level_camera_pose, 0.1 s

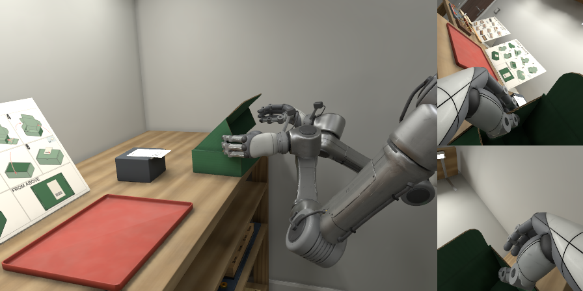R 146 235 1235, -99 11 -4, -7 -30 95, 30, tips 15 29 134, 25 75 134, 6 75 135, -11 72 131. L 16 264 1037, -79 7 60, 60 0 80, 0, tips 17 -41 133, 24 -56 135, 6 -57 134, -11 -59 129. Base. Camera 1226, -1 26 97, 100 4 0
R536559559401511496493470595030t500500500i500500500m500500500r500500500 L504566509421507560560500580000t500500500i500500500m500500500r500500500 B500500500

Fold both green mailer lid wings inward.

R542553554401512502495443582048t498489500i500509501m500509500r500512500 L504566509421507560561500580001t494479491i497517492m500506497
